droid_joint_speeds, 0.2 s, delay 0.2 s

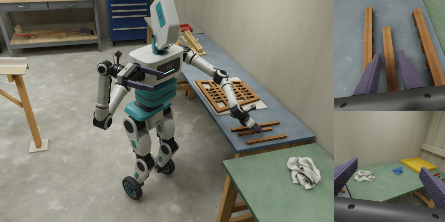R joints 34 56 46 128 -87 89 11, 391 -354 492, 90 43 -7, 43 -90 -1, 128. L joints 75 12 -90 50 -148 90 105, 681 287 23, 37 66 -66, 87 -49 0, 34. Torso joints 383. Base. Camera 1180 -1145 1130, -54 60 -58, 72 69 4

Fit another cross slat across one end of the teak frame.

[0.00, 0.00, 0.00, 0.00, 0.00, 0.00, 0.00, 0.00, 0.00, 0.00, 0.00, -0.01, -0.01, 0.00, 0.00, 1.00, 0.000, 0.000, 0.000, 0.00]
